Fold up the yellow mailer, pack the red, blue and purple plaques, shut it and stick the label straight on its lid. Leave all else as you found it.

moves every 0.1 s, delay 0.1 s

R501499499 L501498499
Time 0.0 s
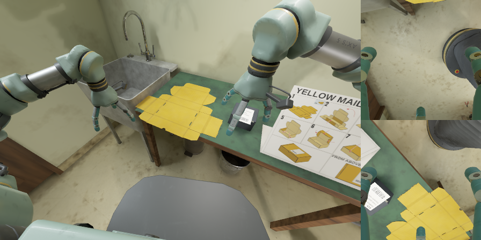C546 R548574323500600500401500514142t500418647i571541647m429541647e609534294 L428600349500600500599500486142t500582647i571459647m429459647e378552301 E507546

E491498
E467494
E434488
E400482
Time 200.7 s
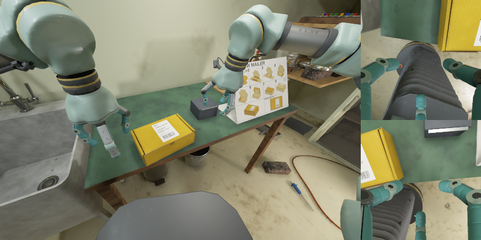C539 R534566350489598518597515479065t500459647i535520647m465520647e601520305 L454565305500600500546500589078t500547646i540477647m460477646e389525290 E493539

hold
hold
hold
hold
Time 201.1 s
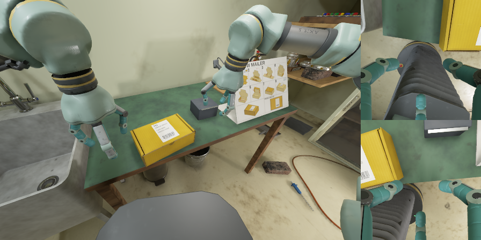C540 R534566350489598518597515479065t500459647i535520647m465520647e601520305 L453565304500600499546501589078t500547646i540477647m460477646e387524289 E493539

hold
hold
hold
hold
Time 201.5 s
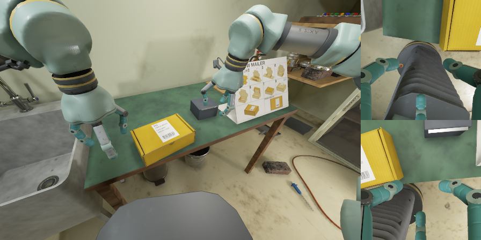C540 R534566350489598518597515479065t500459647i535520647m465520647e601520305 L453565304500600499546501589078t500547646i540477647m460477646e388524289 E493539

hold
hold
hold
hold
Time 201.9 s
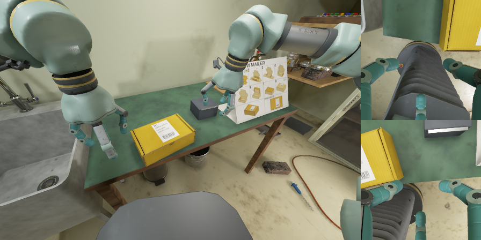C540 R534566350489598518597515479065t500459647i535520647m465520647e601520305 L453565304500600499546501589078t500547646i540477647m460477646e388524289 E493539

done
